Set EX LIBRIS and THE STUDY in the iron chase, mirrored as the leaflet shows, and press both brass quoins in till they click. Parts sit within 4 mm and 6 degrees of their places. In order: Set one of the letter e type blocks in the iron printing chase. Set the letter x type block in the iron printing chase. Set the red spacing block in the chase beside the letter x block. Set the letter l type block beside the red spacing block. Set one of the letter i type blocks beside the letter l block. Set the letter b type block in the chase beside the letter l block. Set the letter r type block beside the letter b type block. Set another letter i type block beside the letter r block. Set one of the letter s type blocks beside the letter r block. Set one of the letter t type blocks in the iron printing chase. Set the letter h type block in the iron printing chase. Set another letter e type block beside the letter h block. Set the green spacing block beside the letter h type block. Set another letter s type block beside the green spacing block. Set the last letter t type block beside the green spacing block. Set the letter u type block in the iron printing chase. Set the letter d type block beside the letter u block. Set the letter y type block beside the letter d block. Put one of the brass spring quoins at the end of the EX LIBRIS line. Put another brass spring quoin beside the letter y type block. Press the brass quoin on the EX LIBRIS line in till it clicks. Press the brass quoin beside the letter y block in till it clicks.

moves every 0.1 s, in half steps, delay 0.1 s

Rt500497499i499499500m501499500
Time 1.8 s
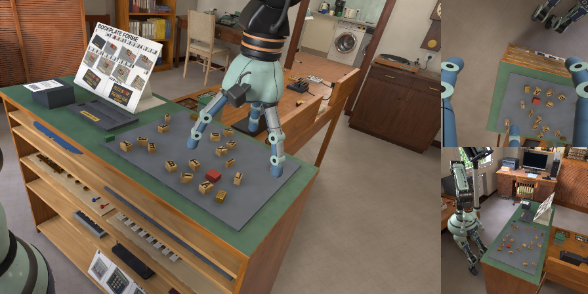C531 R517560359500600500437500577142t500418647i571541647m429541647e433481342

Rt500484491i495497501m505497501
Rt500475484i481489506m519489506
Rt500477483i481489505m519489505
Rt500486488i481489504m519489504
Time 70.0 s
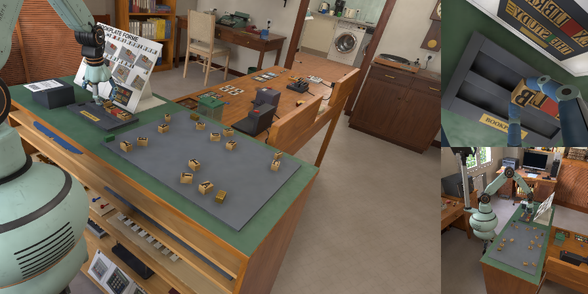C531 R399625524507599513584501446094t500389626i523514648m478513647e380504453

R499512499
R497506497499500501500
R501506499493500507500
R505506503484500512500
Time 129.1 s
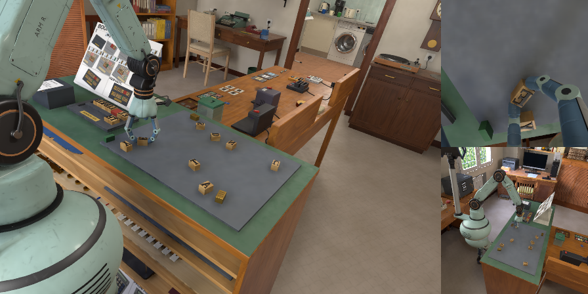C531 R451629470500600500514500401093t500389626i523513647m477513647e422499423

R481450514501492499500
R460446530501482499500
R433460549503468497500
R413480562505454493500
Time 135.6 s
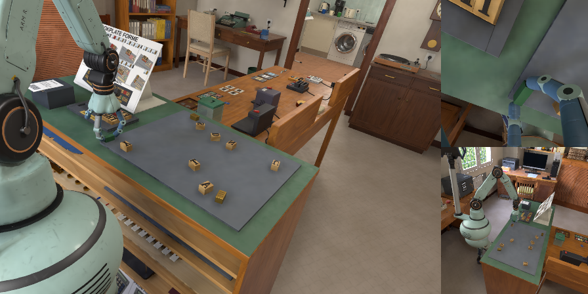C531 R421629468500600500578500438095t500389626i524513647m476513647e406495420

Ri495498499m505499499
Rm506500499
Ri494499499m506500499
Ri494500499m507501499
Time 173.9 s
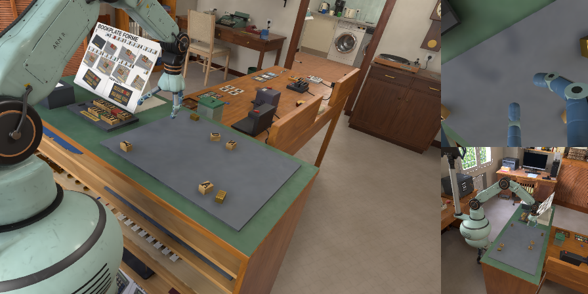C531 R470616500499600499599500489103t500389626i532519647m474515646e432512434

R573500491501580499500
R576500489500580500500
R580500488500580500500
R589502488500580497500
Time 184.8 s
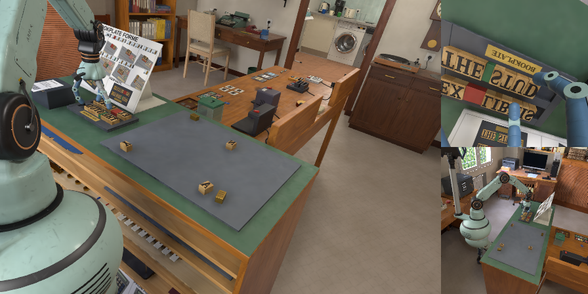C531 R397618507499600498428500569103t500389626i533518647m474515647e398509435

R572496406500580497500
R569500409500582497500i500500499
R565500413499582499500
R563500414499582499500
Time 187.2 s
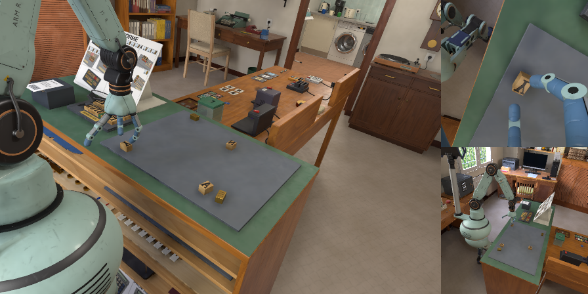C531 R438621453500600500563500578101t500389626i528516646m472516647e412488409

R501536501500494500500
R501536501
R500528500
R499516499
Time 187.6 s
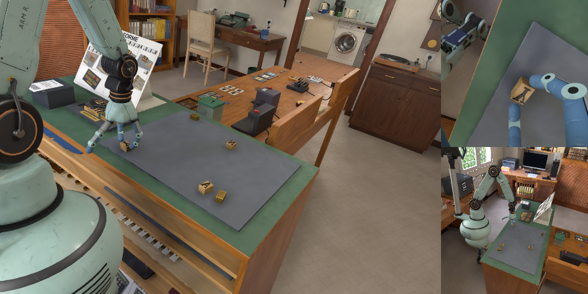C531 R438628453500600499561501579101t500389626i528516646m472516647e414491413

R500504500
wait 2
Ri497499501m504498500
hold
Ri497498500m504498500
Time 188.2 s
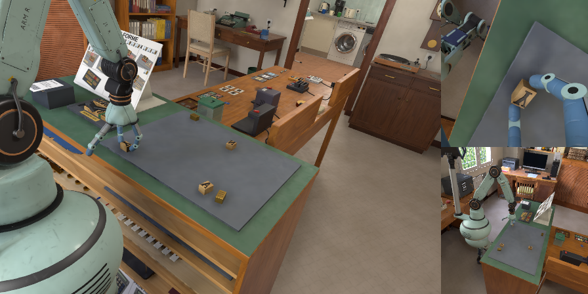C531 R438629453500600500561500579100t500389626i527516647m473516647e415492415

Ri496497500m504498500
Ri496497500
Ri495498499m503498499
Ri494498499m505497499
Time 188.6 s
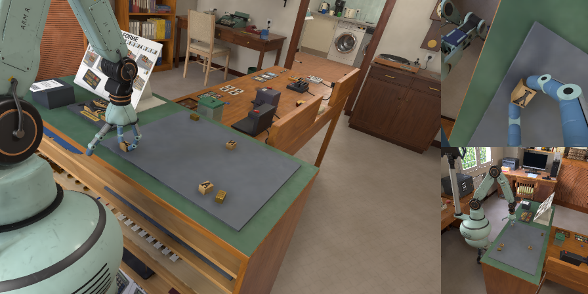C531 R438629453500600500561500579095t500389626i524513647m477513647e415492415

Ri493498498m507497498
Ri492498498
Ri492499498m508500498
Ri492500498m508501498
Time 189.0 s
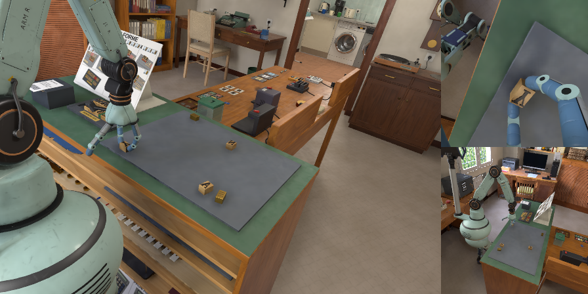C531 R438629453500600500561500579093t500389626i523512647m477511647e415492415

hold
R500498500
R500482500
R497464505500498500500
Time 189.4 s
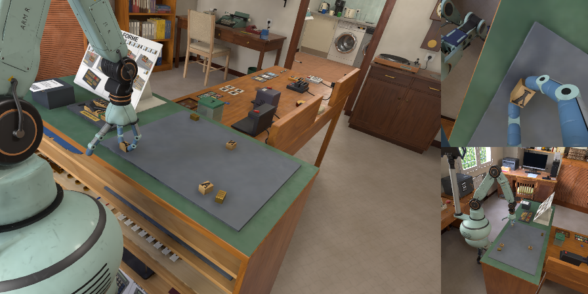C531 R438629453500600500561500579093t500389626i523513647m477513647e415492415

R482450524501488499500
R462446547501476499500
R442462570501458499500
R430482587503442497500
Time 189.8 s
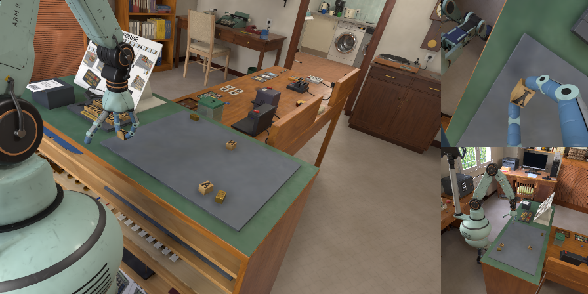C531 R434619458501600501553499585093t500389626i523513647m477513647e410489409

R427496589503432497500
R430500587502428496500
R431500582503426495500
R433500581503426495500
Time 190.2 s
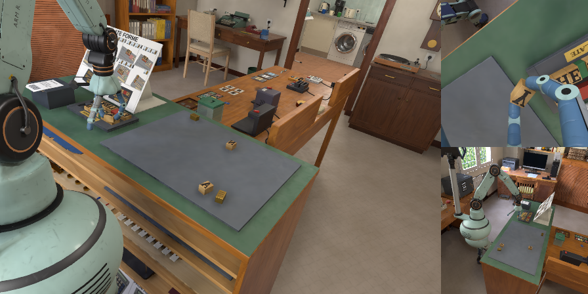C531 R420616475502600502513498599093t500389626i523513647m477513647e404493416

R434500580502428496500
R433502584502428496500
R428502588502428493500
R427502589502432493500
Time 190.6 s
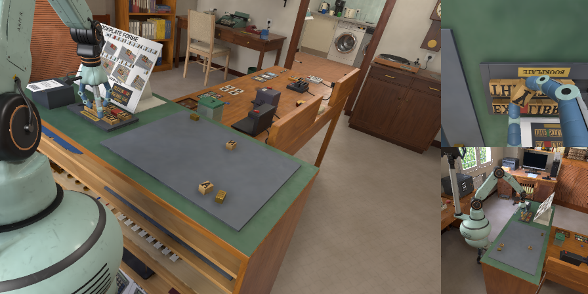C531 R403616496505600505452498588093t500389626i523513647m477513647e398500425

R429508585502444496500
R440514574502458496500
R462522547501476499500
R482526522
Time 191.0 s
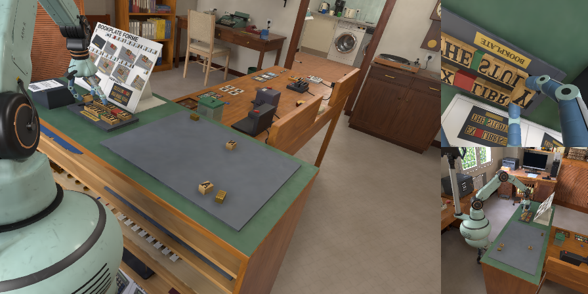C531 R388618514507599508419501559093t500389626i523513647m477513647e392511435

R495516507
R500506500
hold
hold
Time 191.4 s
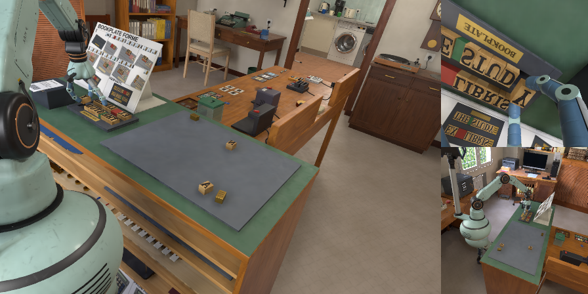C531 R386621517506599508417500556093t500389626i523513647m477513647e391515438

R503512500501502499500
R503524497500504497500
R501526499
R500520500
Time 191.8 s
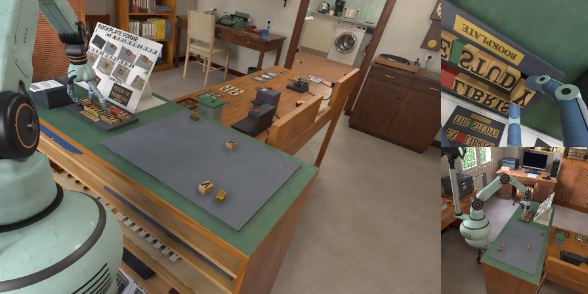C531 R386624517507599509418501557093t500389626i523513647m477513647e390516438

R497512497
R499506496
R503504500493502507500
R505506503484502512500
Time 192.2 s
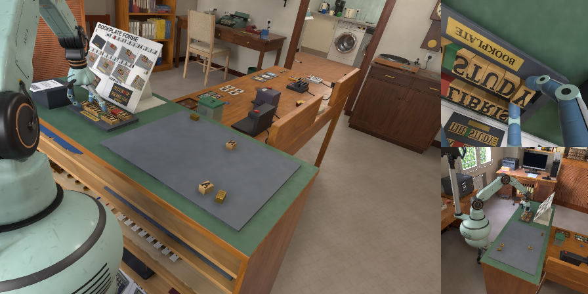C531 R386627516508599509418501558093t500389626i523513647m477513647e390517439

R505506503485500510500
R506504500493498507500
R504502499
hold
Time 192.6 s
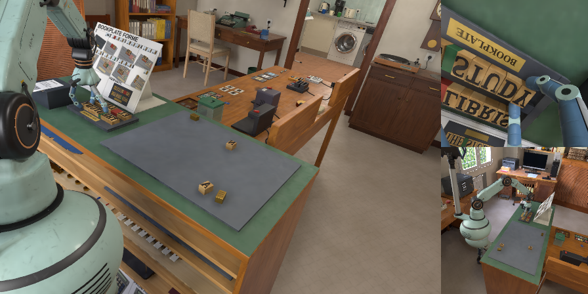C531 R387628517501600499418501558094t500389626i522513647m477513647e393521443

hold
hold
R500500500
Ri503502500m497502500
Ri503501499m496502500
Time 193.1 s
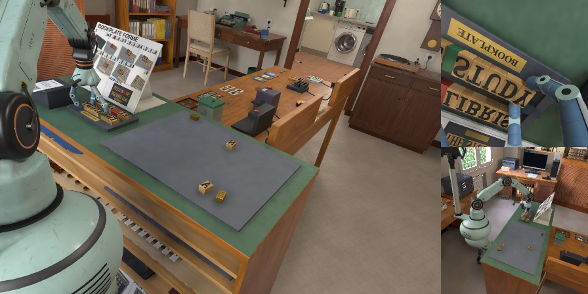C531 R387628517500600499418501558094t500389626i523513647m477513647e393521443

Ri503502499
Ri503502500m497501500
Ri505503501
Ri505503501m498501501
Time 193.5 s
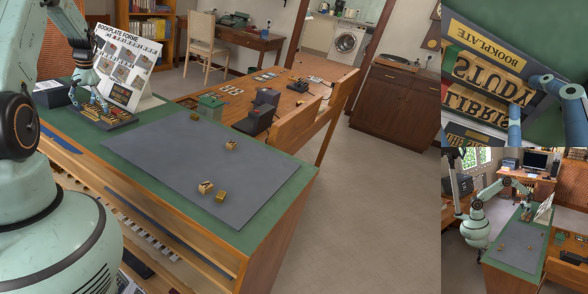C531 R387628516500600499418501558098t500389626i527516647m475515647e393521443

Rm499500501
Rm500499501
hold
Rm501498501
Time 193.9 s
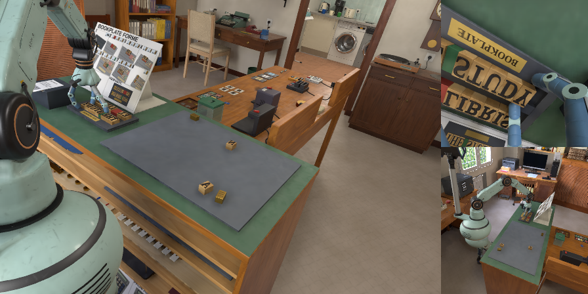C531 R387628517500600500418501558101t500389626i531518648m475514648e393521443

Rm501499500
Rm500499500
Rm500500499
Rm498501499
R500498500m498502499
R500482500m499501500
R506462500499502499500
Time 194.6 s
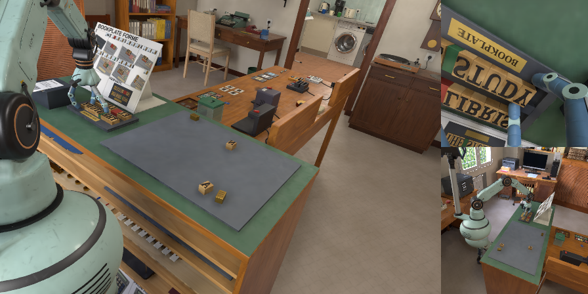C531 R387628517500600499418501558101t500389626i531518648m475514647e393521443

R530446503499510499500
R558440505500520500500i501500499
R586450506500532500500
R608464511500546500500i501501499
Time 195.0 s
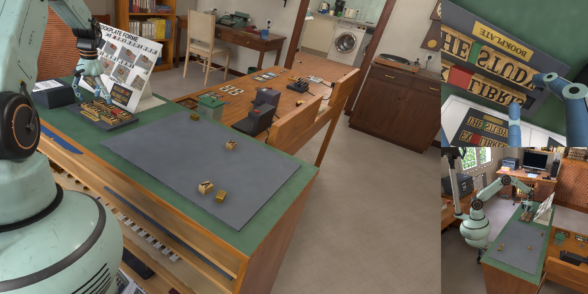C531 R394618517501600499423501564102t500389626i531518647m474514647e396516440

R617476511500554500500i501501500
R621480510500560500500m499501499
R621484510500566500500i501500500
R620488511501568499500
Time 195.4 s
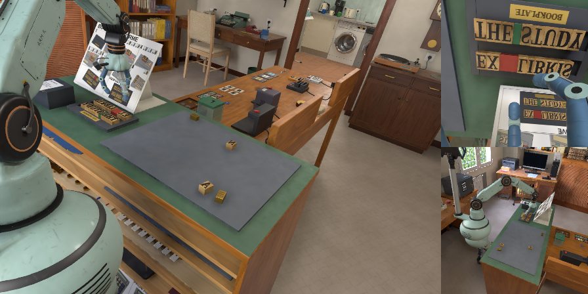C531 R416611519500600499449501586103t500389626i532519647m474514647e409515440

R620496511501570499500
R620502511501570499500
R620510511500568500500
R621518510500566500500
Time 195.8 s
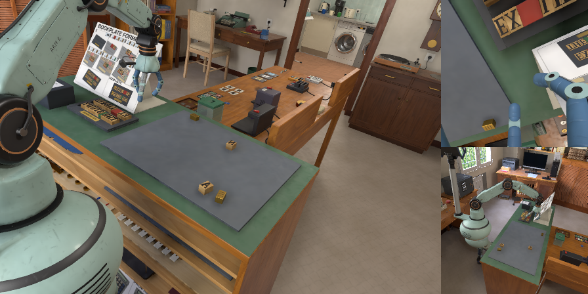C531 R446610522500600500506500600104t500389626i533519647m474515646e422520443

R618522510501560499500
R617522511501554499500
R613526509501546499500
R600530510501534499500
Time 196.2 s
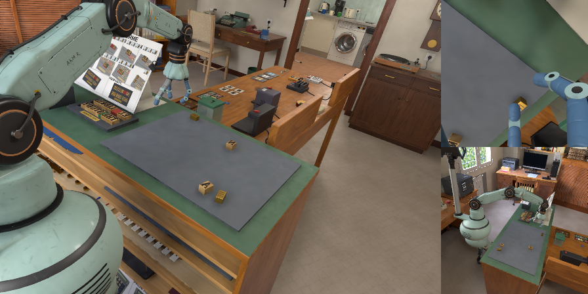C531 R472614524499600500551501586104t500389626i533519647m474515646e438534446

R566532508501518499500
R532532503500506500500
R511518501
R504506502500500497500
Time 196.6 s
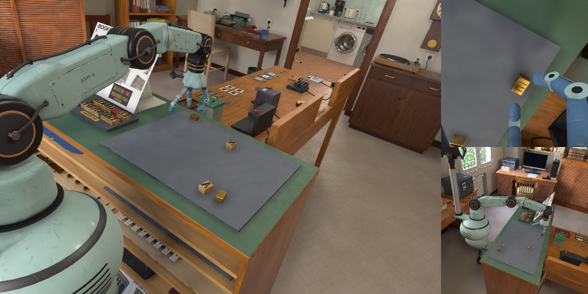C531 R487620525499600500565501576104t500389626i533519647m473515646e448552448

hold
hold
Ri495497500m499501500
hold
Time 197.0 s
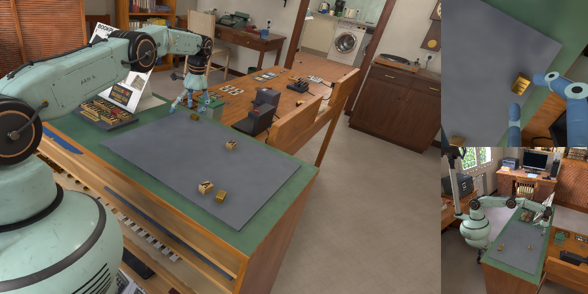C531 R488621525500600500565500576104t500389626i533519647m473515646e448553448

Ri496498500
hold
hold
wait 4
R500516497500498500500
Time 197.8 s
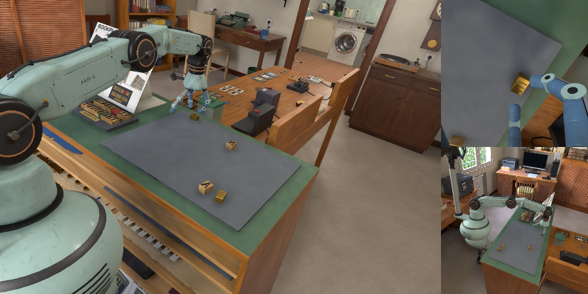C531 R488621525500600500565500576101t500389626i528516647m473516646e448553448

R500534494500496500500
R502536496500496500500
R501526499
R500514500
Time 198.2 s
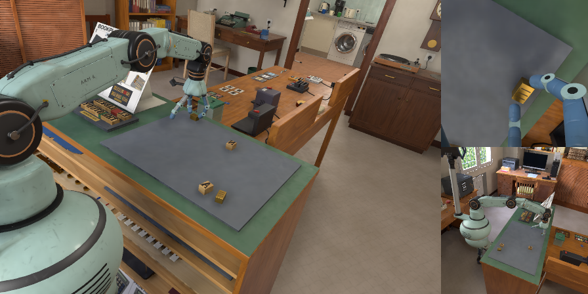C531 R488627524500600500563500578101t500389626i528516647m473516646e448553448

hold
hold
Ri497498501m503498501
hold
Ri496498500m503498500
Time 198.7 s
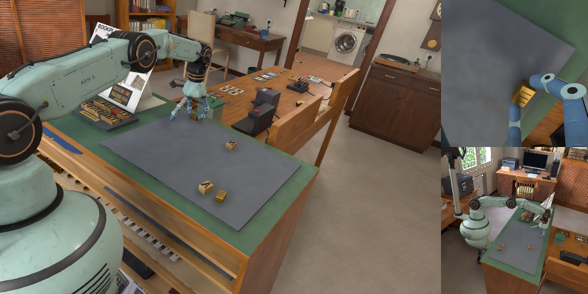C531 R488628524500600500563500578100t500389626i527516647m473516647e448553448

Ri495497499m504497499
hold
Ri496498499m504498500
Ri495498499m505499500
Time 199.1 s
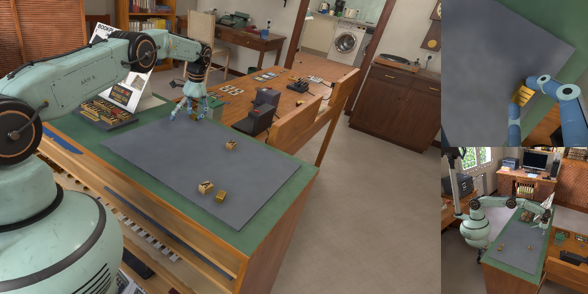C531 R488628524500600500563500578095t500389626i524513647m476513647e448553448

Ri494498498
Ri493498498m507499499
Ri492499498m508499498
Rm508500498
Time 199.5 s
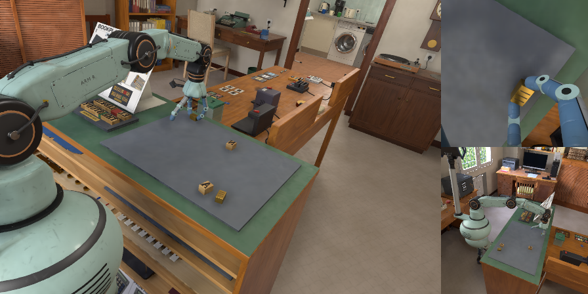C531 R488628524500600500563500578093t500389626i523512647m476513648e448553448

hold
R500498500
R500482500
R494460500
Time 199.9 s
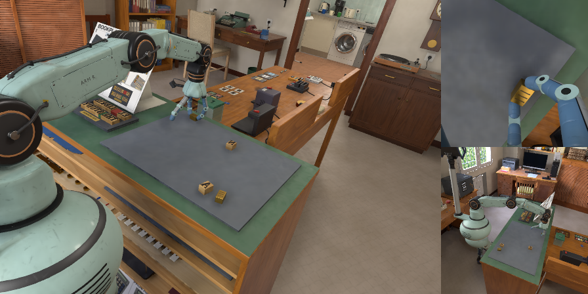C531 R488628524500600500563500578093t500389626i523512647m477513648e448553448

R466444495500510500500
R434436492500520500500
R403446487501532499500
R383464483501542499500
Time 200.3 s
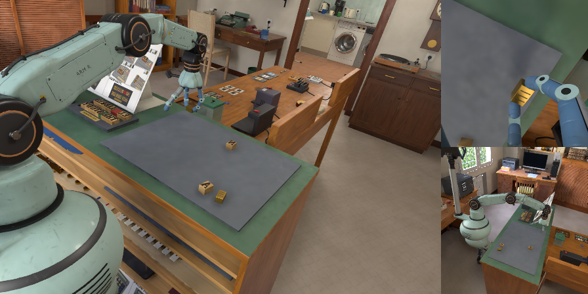C531 R481617524500600500569500573093t500389626i523512647m477513648e443540447

R374474481503550500500
R372476483504556499500
R372480488504560499500
R373486495504562502500
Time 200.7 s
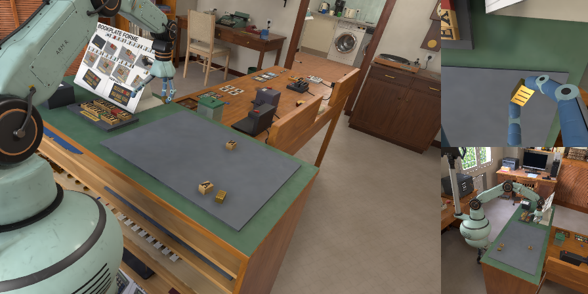C531 R454611520502600503590497542093t500389626i523512647m477513648e425519441

R375496507504562502500
R374504518504564502500
R374512530506564500500
R377518537507560502500
